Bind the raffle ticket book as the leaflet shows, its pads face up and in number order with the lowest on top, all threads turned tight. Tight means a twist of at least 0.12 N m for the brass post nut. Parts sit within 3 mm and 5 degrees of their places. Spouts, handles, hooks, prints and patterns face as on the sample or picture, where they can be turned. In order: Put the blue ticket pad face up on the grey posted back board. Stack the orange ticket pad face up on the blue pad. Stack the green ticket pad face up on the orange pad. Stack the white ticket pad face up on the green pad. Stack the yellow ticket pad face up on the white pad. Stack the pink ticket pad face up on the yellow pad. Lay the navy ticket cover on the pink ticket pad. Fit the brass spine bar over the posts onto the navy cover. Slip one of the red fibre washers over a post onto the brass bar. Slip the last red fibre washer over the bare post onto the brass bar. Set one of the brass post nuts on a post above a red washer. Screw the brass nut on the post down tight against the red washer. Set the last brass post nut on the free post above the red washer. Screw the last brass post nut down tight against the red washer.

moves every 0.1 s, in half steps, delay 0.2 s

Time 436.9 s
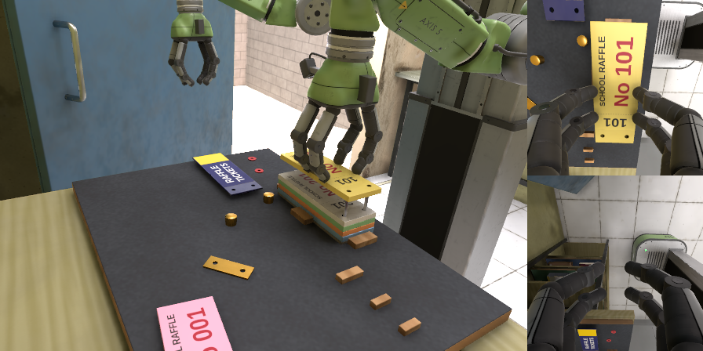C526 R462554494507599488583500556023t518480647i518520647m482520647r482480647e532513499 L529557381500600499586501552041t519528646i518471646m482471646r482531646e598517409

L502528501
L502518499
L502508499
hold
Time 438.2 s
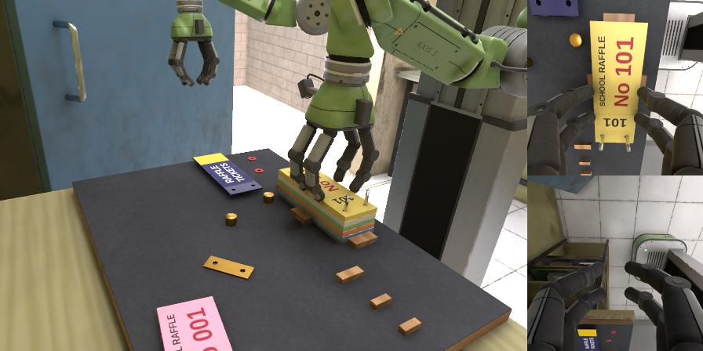C526 R462554494507599488583500556023t518480647i518520647m482520647r482480647e532513499 L529564381499600500586501552054t519536647i518465646m482465646r482535646e599521409

L502494499t500501500i500497500m500498500r500502500
L502486499
L504476499
L504462501499500498500
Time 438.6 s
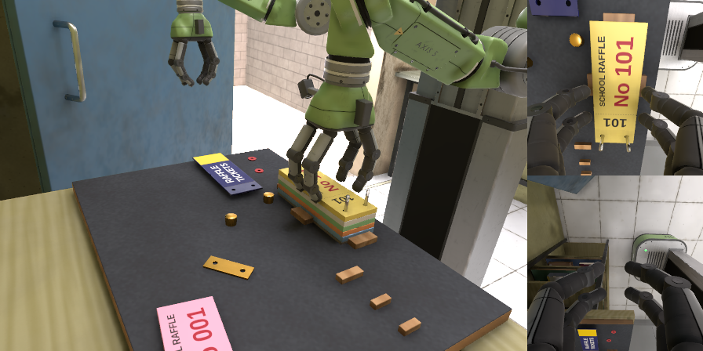C526 R462554494507599488583500556023t518480647i518520647m482520647r482480647e532513499 L529564381499600500586501552060t519539647i518462646m482462646r482539646e599521409

L502458501
L502468499
L502482499
hold
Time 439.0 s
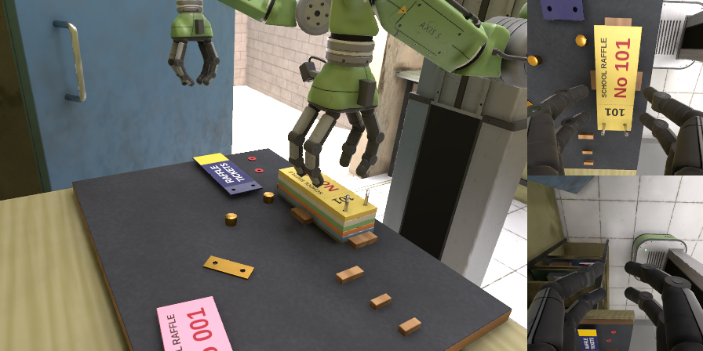C526 R462554494507599488583500556023t518480647i518520647m482520647r482480647e532513499 L529557381500600499586500552064t519540647i518460646m482460646r482540646e598517409

L502498499
hold
hold
B501504500
B505515500
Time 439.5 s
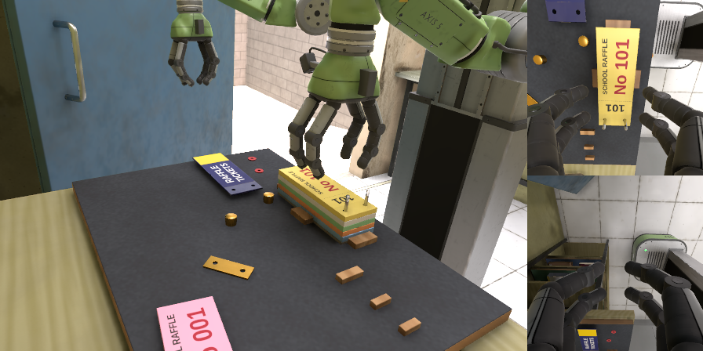C526 R462554494507599488583500556023t518480647i518520647m482520647r482480647e532513499 L529555381500600499586500552064t519540647i518460646m482460646r482540646e597516409

B511529500
B517542500
B520549501
B520550501
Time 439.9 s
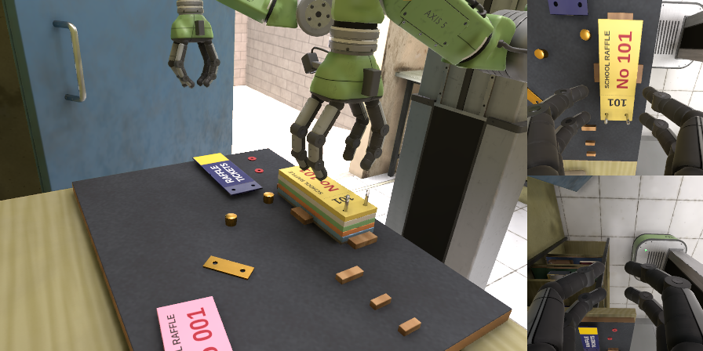C526 R463555490508599487583501556023t518480647i518520647m482520647r482480647e533513493 L530554377500600499586501552064t519540647i518460646m482460646r482540646e599516402

L501502498502500499500 B518545500
B514534500
B508519500
hold
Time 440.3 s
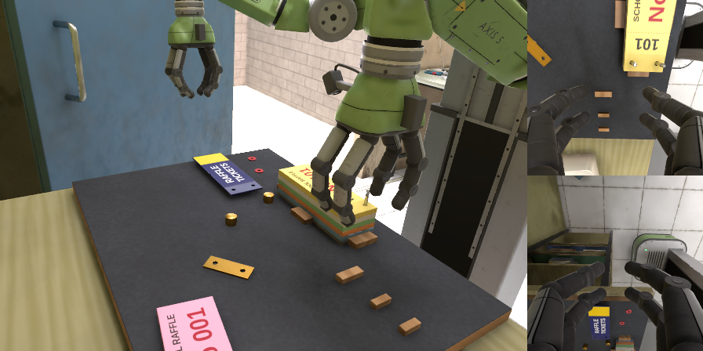C526 R467554463507599489583500556023t518480647i518520647m482520647r482480647e536513470 L534556350500600501585500552064t519540647i518460646m482460646r482540646e602516380

hold
hold
hold
hold
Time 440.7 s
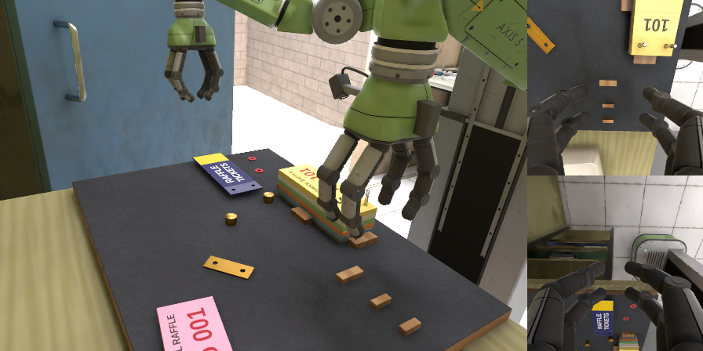C526 R468554460507599488583500556023t518480647i518520647m482520647r482480647e537513466 L535555348500600500585500552064t519540647i518460646m482460646r482540646e603515375

hold
hold
hold
L502496506
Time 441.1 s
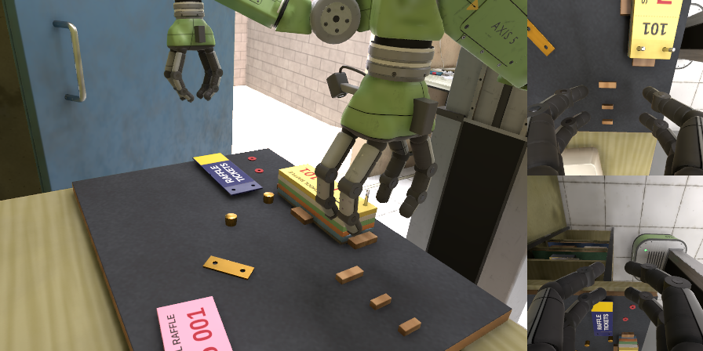C526 R467554460508599489583500556023t518480647i518520647m482520647r482480647e537513465 L535555347500600500585500552064t519540647i518460646m482460646r482540646e603516375

hold
L500498500
L493494492
L483492478500502500500
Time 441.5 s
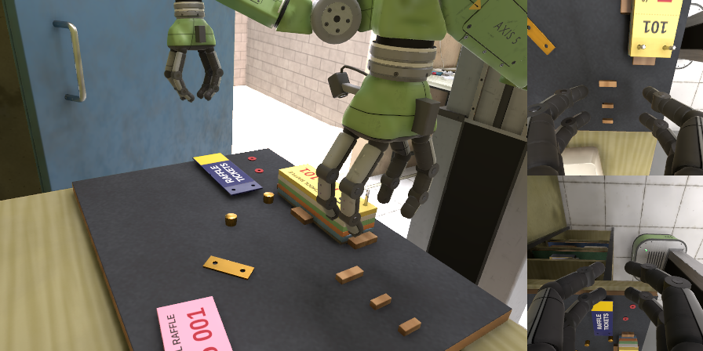C526 R467554460507599488583500556023t518480647i518520647m482520647r482480647e537513465 L535555348500600500585500552064t519540647i518460646m482460646r482540646e603515375

L467494464500504500500
L451498452500506500500
L437498441501508502500
L429498433499510502500
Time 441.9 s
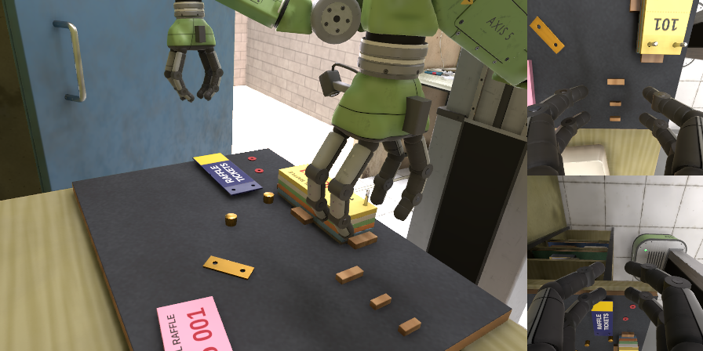C526 R467554460507599488583500556023t518480647i518520647m482520647r482480647e537513465 L530554343501600500586499551064t519540647i518460646m482460646r482540646e598514372

L427498429499510502500
L427498427499510502500
L427496427499510502500
L427502429499510502500e427466450
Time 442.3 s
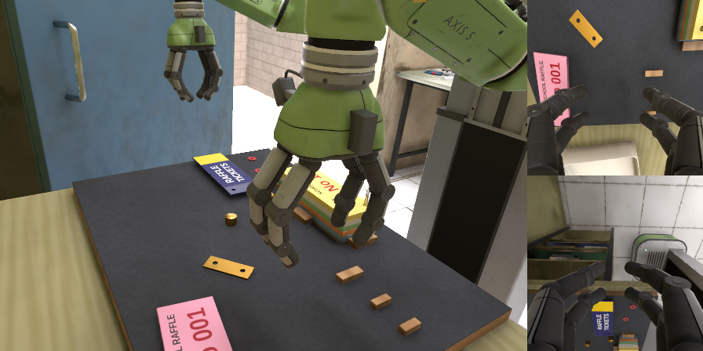C526 R467554460507599488583500556023t518480647i518520647m482520647r482480647e537513465 L515554330501600500589499545064t519540647i518460646m482460646r482540646e581511363

L431512433499510502500
L442528442499508502500
L460544462
L480550481497502505500
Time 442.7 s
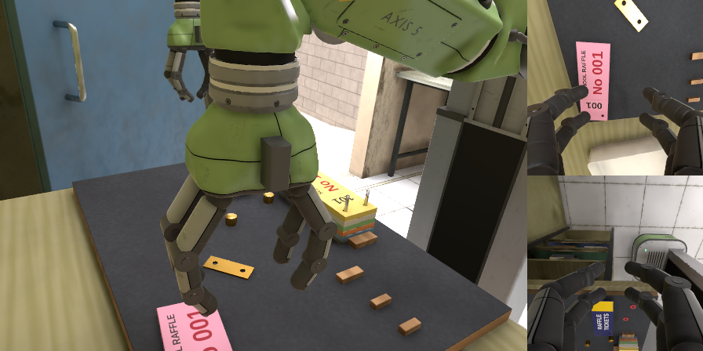C526 R467554460507599488583500556023t518480647i518520647m482520647r482480647e537513465 L499555315501600501592498538064t519540647i518460646m482460646r482540646e565504352

L494538493
L502522499
hold
hold
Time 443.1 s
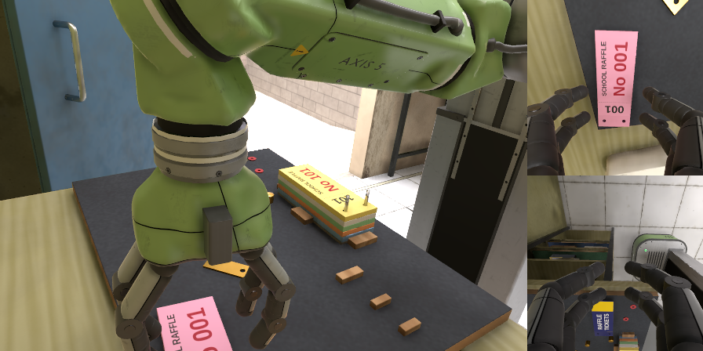C526 R467554460507599488583500556023t518480647i518520647m482520647r482480647e537513465 L493565309500600500593500536064t519540647i518460646m482460646r482540646e560505348

L502500499500500500500
hold
hold
L504508501
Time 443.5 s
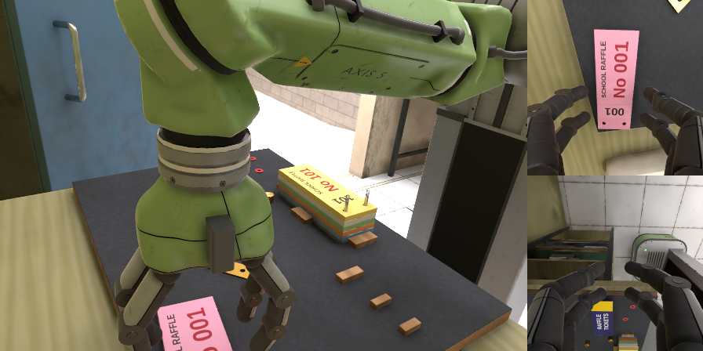C526 R467554460507599488583500556023t518480647i518520647m482520647r482480647e537513465 L493566309500600500593500536064t519540647i518460646m482460646r482540646e560505348

L504520499
L504528499
L504530499
L502528499
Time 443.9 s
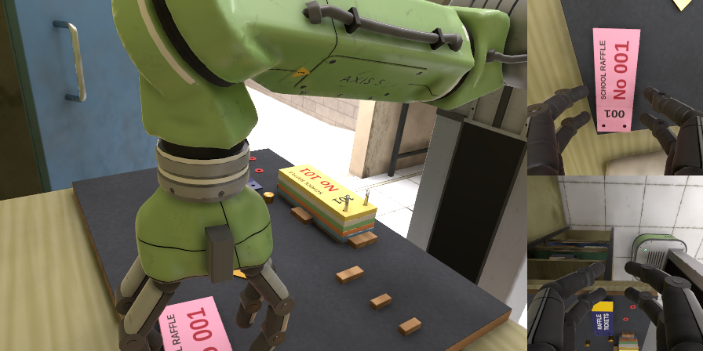C526 R467554460507599488583500556023t518480647i518520647m482520647r482480647e537513465 L493568309500600500593500536064t519540647i518460646m482460646r482540646e560506348

L502522499
hold
hold
hold
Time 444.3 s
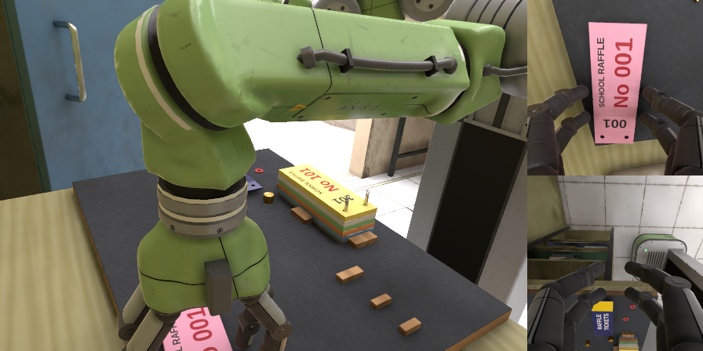C526 R467554460507599488583500556023t518480647i518520647m482520647r482480647e537513465 L493574309500600500593500536064t519540647i518460646m482460646r482540646e560508348

Lt500497500i500503500m500503500r500497500
L502500501t500495500i500505500m500505500r500495500
hold
Lt500495500i500505500m500505500r500495500
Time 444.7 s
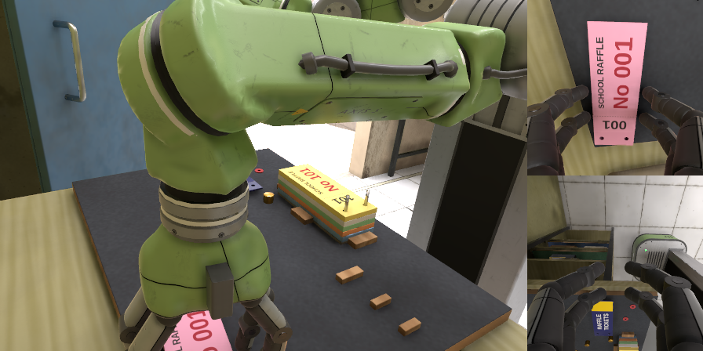C526 R467554460507599488583500556023t518480647i518520647m482520647r482480647e537513465 L493575309500600500593500536062t519539647i518461646m482461646r482539646e560508348

Lt499500500i500505500m500505500r500495500
Lt500498500i500503500m500503500r500497500
Lt500492498i500512498m500512498r500488498
Lt500485497i500519496m500520496r500480496
Lt500483496i500522494m500523494r500477494
Lt500487497i500518496m500518496r500481496
Lt500493499i500508499m500509498r500490498
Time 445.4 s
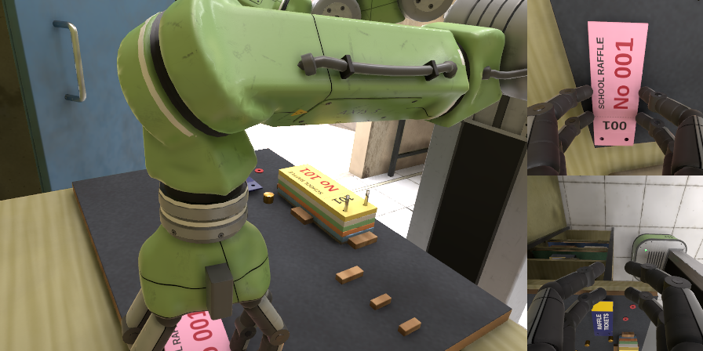C526 R467554460507599488583500556023t518480647i518520647m482520647r482480647e537513465 L493575309500600500593500536053t518535646i518466646m482466646r482535646e560508348

Lt500495499i500510498m500510498r500488498
Lt500494499i500511498m500511498r500487498
L504504501t500493499i500512497m500513497r500485497
L504496501t500492499i500514497m500514497r500484497
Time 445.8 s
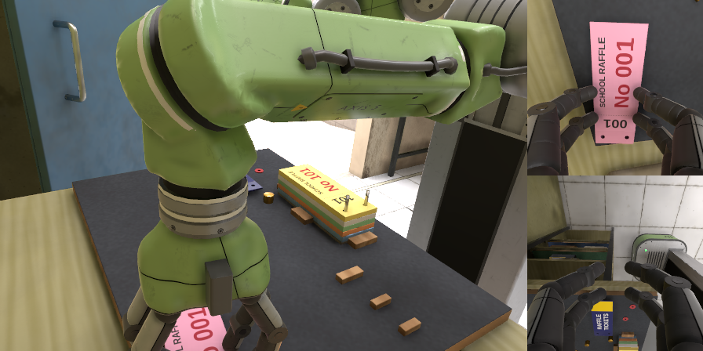C526 R467554460507599488583500556023t518480647i518520647m482520647r482480647e537513465 L493574309500600500593500536041t518529645i518471645m482471646r482531646e560508348

L504482501t500491498i500515496m500516496r500483496
L502456499t500490498i500517496m500517496r500481496
L503434503t500489497i500518495m500518495r500480494
L512420519t500488497i500519495m500519495r500478494
L521418538
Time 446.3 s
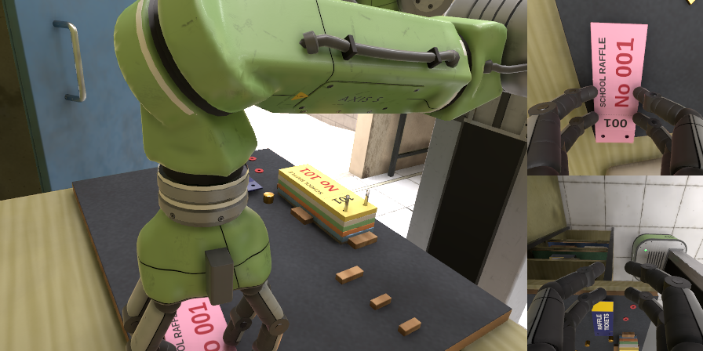C526 R467554460508599488583500556023t518480647i518520647m482520647r482480647e537513465 L493570309500600500593500536041t518529646i518471646m482471646r482531646e560507348

L532438561500496500500
L542464581502494499500
L548486592501492498500
L547496597501492498500
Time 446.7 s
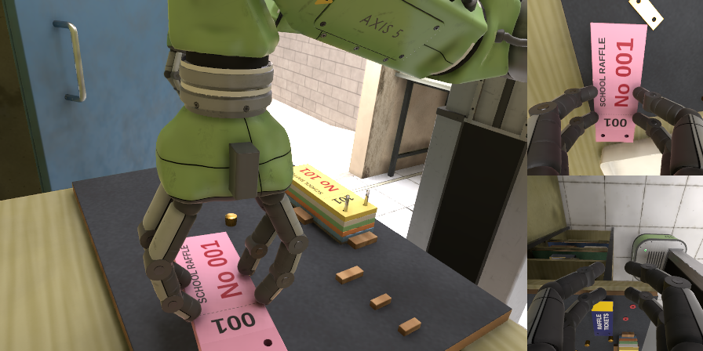C526 R467554460508599488583500556023t518480647i518520647m482520647r482480647e537513465 L497554316499600499593501537041t518528646i518471646m482471646r482531646e564506353

L547500597501494498500
Re498502499 L548500594501494498500e554508549
Re498504499 L548500594501494498500e555506546
L549502596502494499500
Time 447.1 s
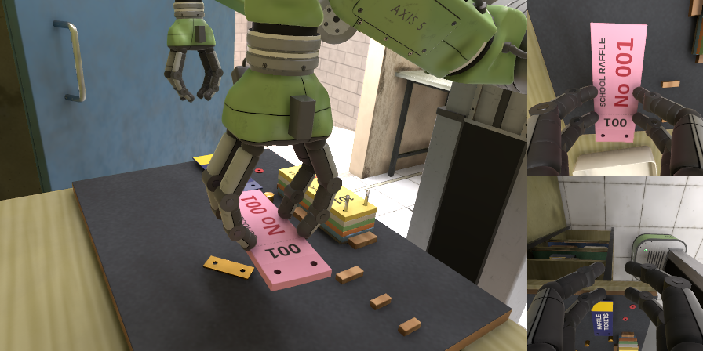C526 R467554460508599488583500556023t518480647i518520647m482520647r482480647e537513465 L507552336499600499591501542041t518528646i518471646m482471646r482531646e576511364

L549502596502492499500
L549500596501492498500
L548502594501494498500
L548502592502494499500
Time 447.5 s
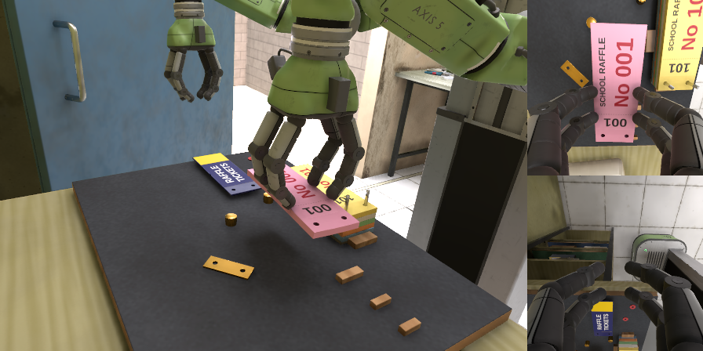C526 R467554460508599488583500556023t518480647i518520647m482520647r482480647e537513465 L517552356499600499589501547041t518528646i518471646m482471646r482531646e589514374

L542502580502494499500
L535504565501496498500
L523510543
L512514521502498499500
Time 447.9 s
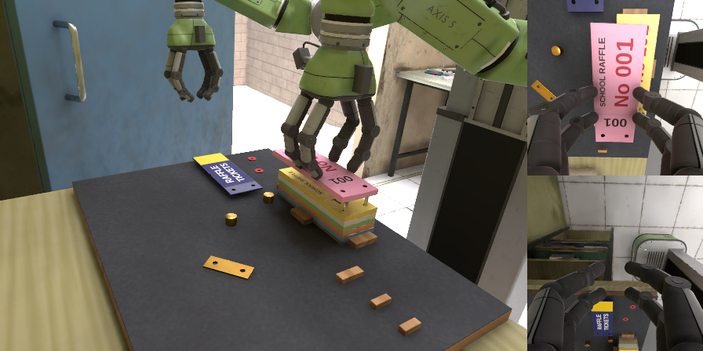C526 R467554460508599488583500556023t518480647i518520647m482520647r482480647e537513465 L526552375499600499586501551041t518528646i518471646m482471646r482531646e599517379

L507510508
hold
hold
hold
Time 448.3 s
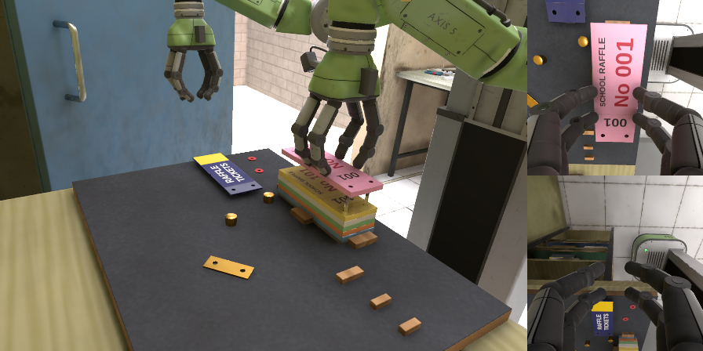C526 R467554460508599488583500556023t518480647i518520647m482520647r482480647e537513465 L529555381500600500585500552041t518528646i518471646m482471646r482531646e602519380

L502502499498500499500
L500504500497500497500
L501508502498500499500
L502512501
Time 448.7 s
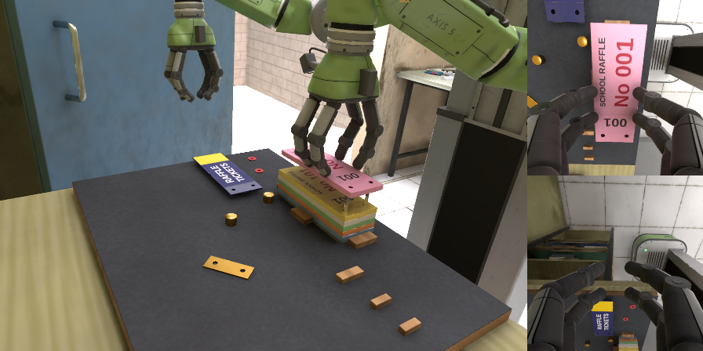C526 R467554460507599488583500556023t518480647i518520647m482520647r482480647e537513465 L529555381501600499585500552041t518528646i518471646m482471646r482531646e602519380

L502518499
L502522499
L504524499
L504522499
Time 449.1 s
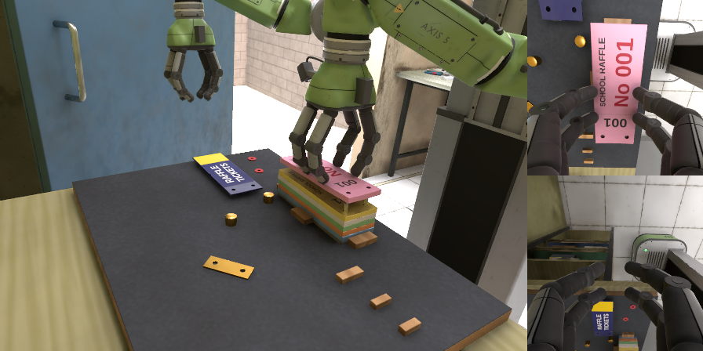C526 R467554460507599488583500556023t518480647i518520647m482520647r482480647e537513465 L529559382501600498585500552041t518528646i518471646m482471646r482531646e601520380

L502512499
hold
hold
Lt500490497i500517495m500517495r500481495
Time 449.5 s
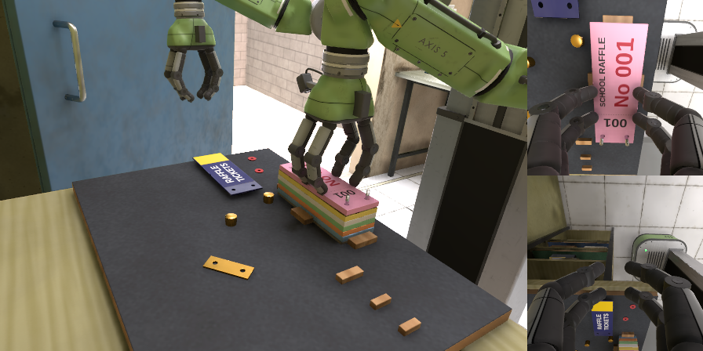C526 R467554460507599488583500556023t518480647i518520647m482520647r482480647e537513465 L529562382501600498585500552041t518528646i518471646m482471646r482531646e602523380

Lt500497499i500507498m500507498r500491498
Lt500506500i500496500m500496500r500502500
Lt500509501i500492501m500492500r500506500
Lt500510501i500490501m500490500r500507500
Lm500493501r500508501
Lt500502500i500497500m500497500r500503500
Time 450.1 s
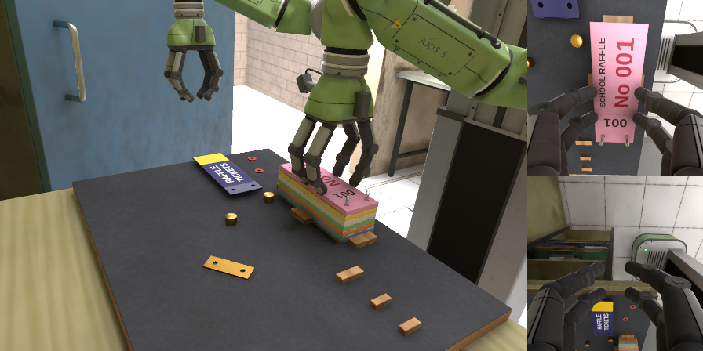C526 R467554460507599488583500556023t518480647i518520647m482520647r482480647e537513465 L529562382501600498585500552047t518532646i518469646m482469646r482532646e602523380

hold
L504496499t500502500i500498500m500498500r500502500
L504490499m500497500
L502480499
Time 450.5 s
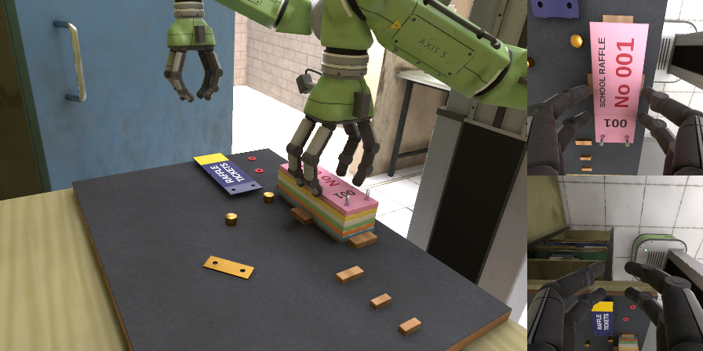C526 R467554460507599488583500556023t518480647i518520647m482520647r482480647e537513465 L529562382501600498585500552060t518538647i518462647m482462647r482538647e602524380

L502470499502500501500
L502468499i500499500
Re500502500 L504476499502500501500e502476499
L504486501
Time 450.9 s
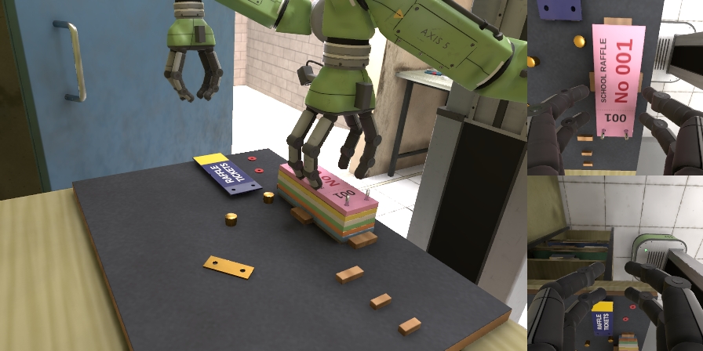C526 R467554460507599488583500556023t518480647i518520647m482520647r482480647e537513465 L529558382501600499586500552063t518540647i518460647m482460647r482540647e601521380

hold
hold
hold
hold
